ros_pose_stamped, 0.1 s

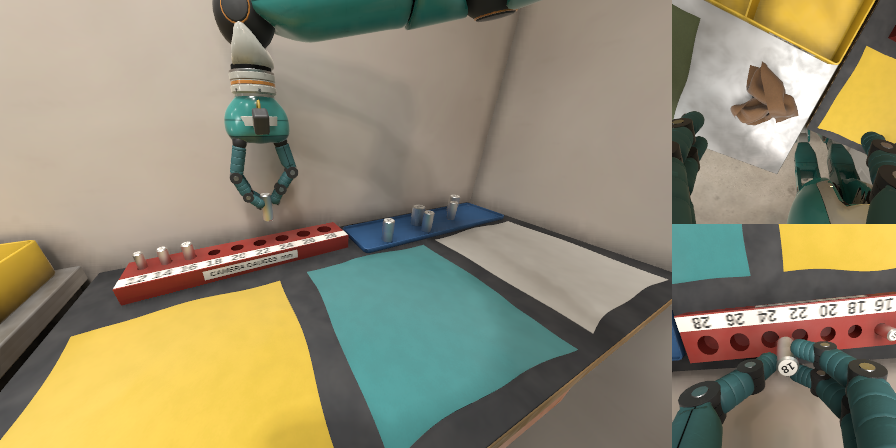R 509 -246 959, 1 1 -100, 38 92 1, 9, tips 0 -13 145, 12 14 147, -12 11 147. L 425 224 1143, 0 0 -100, 0 -100 0, 126, tips 0 75 145, 12 -74 147, -12 -74 147. Base. Head -46 25. Camera 172 -66 1077, 63 -65 -42, -72 -70 0
right_pose: {position: {x: 0.5088, y: -0.2455, z: 0.9588}, orientation: {x: 0.195, y: 0.981, z: 0.006, w: 0.003}}
right_gripper: {position: 0.0085}
right_thumb: {thumb_x: 0.0000, thumb_y: -0.0132, thumb_z: 0.1453}
right_index: {index_x: 0.0115, index_y: 0.0136, index_z: 0.1467}
right_middle: {middle_x: -0.0115, middle_y: 0.0113, middle_z: 0.1465}
left_pose: {position: {x: 0.4253, y: 0.2245, z: 1.1425}, orientation: {x: 1.000, y: 0.000, z: -0.002, w: 0.001}}
left_gripper: {position: 0.1261}
left_thumb: {thumb_x: 0.0000, thumb_y: 0.0751, thumb_z: 0.1454}
left_index: {index_x: 0.0115, index_y: -0.0740, index_z: 0.1466}
left_middle: {middle_x: -0.0115, middle_y: -0.0740, middle_z: 0.1466}
base: {forward: 0.0000, left: 0.0000, turn_left: 0.000}
head: {pan: -0.801, tilt: 0.435}

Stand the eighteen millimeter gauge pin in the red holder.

right_pose: {position: {x: 0.5257, y: -0.2083, z: 0.9588}, orientation: {x: 0.199, y: 0.980, z: 0.010, w: 0.005}}
right_gripper: {position: 0.0000}
right_thumb: {thumb_x: 0.0000, thumb_y: -0.0079, thumb_z: 0.1434}
right_index: {index_x: 0.0115, index_y: 0.0085, index_z: 0.1446}
right_middle: {middle_x: -0.0115, middle_y: 0.0081, middle_z: 0.1454}
left_pose: {position: {x: 0.4253, y: 0.2245, z: 1.1422}, orientation: {x: 1.000, y: 0.000, z: -0.002, w: 0.002}}
base: {forward: -0.0002, left: 0.0001, turn_left: 0.000}
